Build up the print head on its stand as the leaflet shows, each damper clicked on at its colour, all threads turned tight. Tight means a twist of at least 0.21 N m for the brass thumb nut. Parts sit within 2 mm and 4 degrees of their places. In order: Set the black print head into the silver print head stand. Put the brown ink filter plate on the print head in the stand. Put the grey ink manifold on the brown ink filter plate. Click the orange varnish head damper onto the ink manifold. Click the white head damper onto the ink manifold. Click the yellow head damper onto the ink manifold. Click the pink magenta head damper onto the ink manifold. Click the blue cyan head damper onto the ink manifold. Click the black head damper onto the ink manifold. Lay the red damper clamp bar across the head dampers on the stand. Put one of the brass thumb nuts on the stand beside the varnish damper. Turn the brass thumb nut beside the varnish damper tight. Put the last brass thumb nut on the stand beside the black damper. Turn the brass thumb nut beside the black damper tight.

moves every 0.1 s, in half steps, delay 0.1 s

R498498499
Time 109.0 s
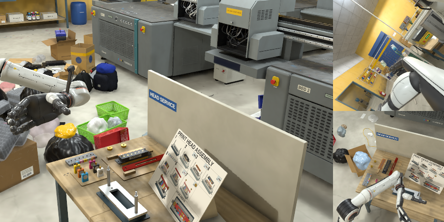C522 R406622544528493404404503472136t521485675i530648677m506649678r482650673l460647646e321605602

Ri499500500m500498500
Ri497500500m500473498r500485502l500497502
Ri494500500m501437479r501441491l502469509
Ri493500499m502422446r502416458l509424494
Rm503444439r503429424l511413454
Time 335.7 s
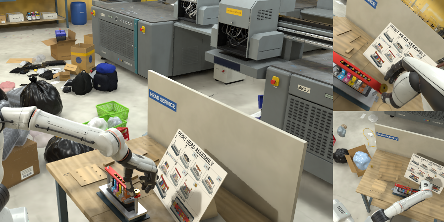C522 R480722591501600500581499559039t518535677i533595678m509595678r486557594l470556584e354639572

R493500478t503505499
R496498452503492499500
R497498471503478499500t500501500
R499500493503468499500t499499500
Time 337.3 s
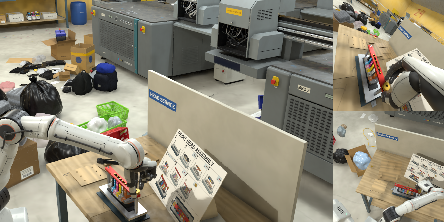C522 R478722590503600507516493598038t521536676i533596678m509596678r486557594l470556584e375646567

hold
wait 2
Rt500504500i500495500m500495500
hold
Rt500504500
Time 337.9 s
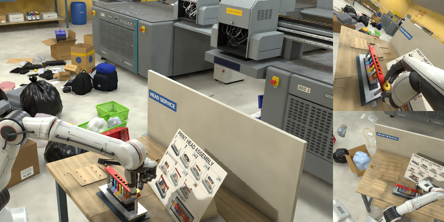C522 R478722590502600507515493599037t521537676i533595678m509595678r486557594l470556584e376646567

Rt500504500i500495500m500495500
hold
Rt500503500i500495500m500495500
Rt500503500i500498500m500495500
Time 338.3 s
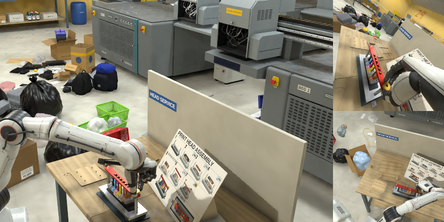C522 R478722590502600507516493599025t521542676i533589678m509588678r486557594l470556584e376646567

Rt500500501i501500500m501500500
Rt501511497i499494498m500495497r500501498l500500499
Rt502523493i498488496m499490495r500500496l500500496
Rt502523492i498488496m499489495r500500496l501500496
Rt502523492i498487496m499488495r500500496l501501496
R498498499500506500500t503524492i498486496m500487495r500500496l501501496
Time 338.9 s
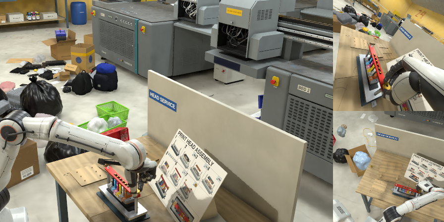C522 R478722590502600507515493599019t521546676i534587678m508586677r486557590l470556581e376646567

R497498501500518500500t503527490i497485495m500486494r500501496
R497496501498526499500t504531489i497483495m500485494r500501496l500501497
R498498499499528497500t505532488i497483494m499484493r500501496l500501497
R498498499501530498500r500501496l500501497
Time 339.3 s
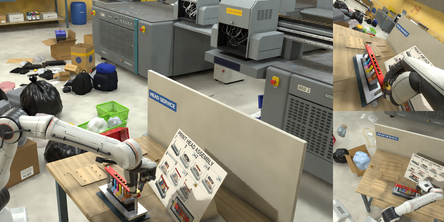C522 R478722590502600506527493596018t519546676i534586678m509586677r486557585l470557577e372645568

R498498499501530498500t508532488i497484494r500501496l500501497
R498498499498530499500
R498498499498528499500t511532488r499502498l500501498
R498498499499524497500
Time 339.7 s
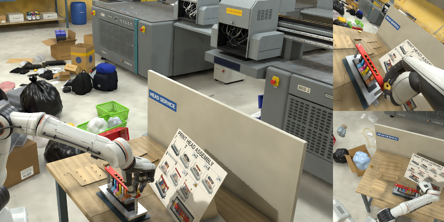C522 R478722590504600506547493588018t516546676i535585678m509586678r486558581l469559573e364642569

R498498499499518497500
R500498500500514500500t513532488m499482492r500502499
R501498498500512500500
R499498497498510499500
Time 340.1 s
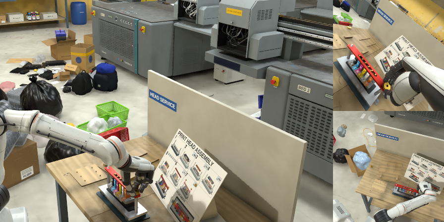C522 R478722590505600505559493581018t516546676i535584677m509586678r486560580l469559572e359641570

R498498499500498500500t514533488
hold
Rt515533488
hold
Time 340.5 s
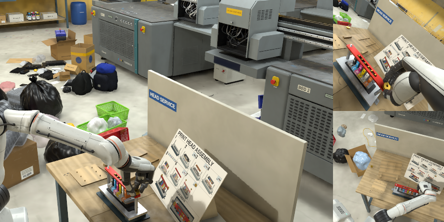C522 R478722590505600505559493581018t517546676i535585678m509586678r486561579l469559572e359640570

hold
Rt513527491i497487496m499486494
Rt505510498i499495499m500494498
Rt500499500i500501500m500501500
Rt500499500m500501500
Rt500499500i500502500m500502500
R498500499500502500500t501498500i500502500m500502500
Rt501495500i500505500m500505500r500499501l500499501
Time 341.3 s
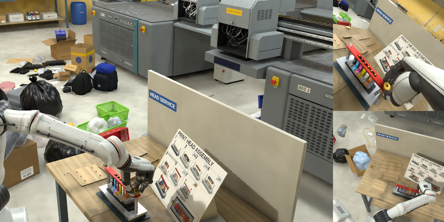C522 R478722590505600505559493580023t516544676i535587678m509589678r486561579l469559572e359640570

Rt503492500i499510499m500508499r500498506l501498505
Rt503494500i499508500m500506499r500498505l500498504
Rt503497500i499504500r500498509l501498508
Rt502500500r500500506l501499505
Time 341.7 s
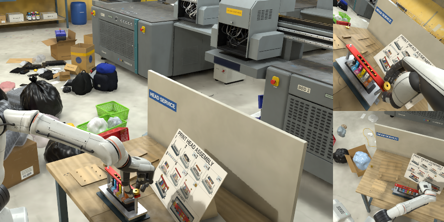C522 R478722590505600505560493580038t519537676i534596677m509596678r486559584l469557576e359640570

R499496502500506500500r500500505l501500504
R499496502499512502500r500500503l501500502
R499496502496518503500r500500503l500500502
R500498500495524504500r500499502l500500502
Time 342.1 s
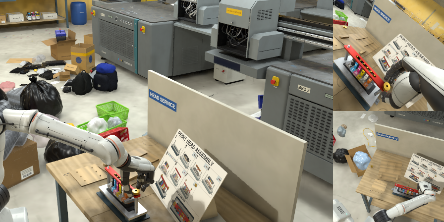C522 R478722590504600505563494577038t521537676i534596678m509596677r486558591l469556582e358640571

R499496502495526504500r500499502l500500502
R499496502496524503500
R499496502496520503500l501499501
R499496502496514503500
